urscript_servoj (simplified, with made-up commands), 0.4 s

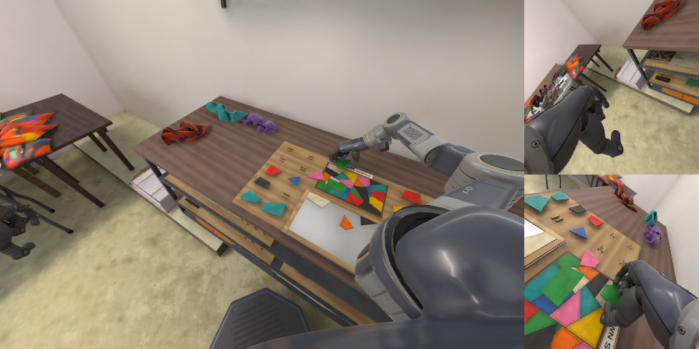R joints 72 84 -103 44 135 -75 -77, 474 -507 880, -11 13 -99, 74 67 0, 21, tips 17 21 107, 17 71 108, 6 43 72, -10 41 64, -21 39 58. L joints 95 94 -84 109 79 -61 30, 432 420 1012, 0 0 -100, -98 -20 0, 31, tips 15 -15 108, 16 -79 109, 6 -43 74, -10 -40 66, -21 -39 59. Torso joints 559. Base. Camera 106 -26 1417, 61 -22 -76, -34 -94 0
right: servoj([1.2559, 1.4700, -1.8019, 0.7671, 2.3533, -1.3077, -1.3387])
right: rq_move(200)
right: set_thumb([0.017, 0.021, 0.107])
right: set_index([0.017, 0.071, 0.108])
right: set_middle([0.006, 0.043, 0.072])
right: set_ring([-0.010, 0.041, 0.064])
right: set_little([-0.021, 0.039, 0.058])
left: servoj([1.6659, 1.6429, -1.4654, 1.9082, 1.3740, -1.0713, 0.5160])
left: rq_move(172)
left: set_thumb([0.015, -0.015, 0.108])
left: set_index([0.016, -0.079, 0.109])
left: set_middle([0.006, -0.043, 0.074])
left: set_ring([-0.010, -0.040, 0.066])
left: set_little([-0.021, -0.039, 0.059])
set_torso([0.559])
set_base([0.000, 0.000, 0.0000])

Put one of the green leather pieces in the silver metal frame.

right: servoj([1.2599, 1.4778, -1.8094, 0.7832, 2.3607, -1.3125, -1.3441])
right: rq_move(203)
right: set_thumb([0.017, 0.022, 0.106])
right: set_index([0.017, 0.069, 0.108])
right: set_middle([0.006, 0.043, 0.071])
right: set_ring([-0.010, 0.041, 0.063])
left: servoj([1.6665, 1.6389, -1.4704, 1.9091, 1.3683, -1.0678, 0.5168])
left: rq_move(171)
left: set_thumb([0.015, -0.015, 0.109])
left: set_index([0.016, -0.078, 0.109])
left: set_middle([0.007, -0.043, 0.075])
set_torso([0.561])
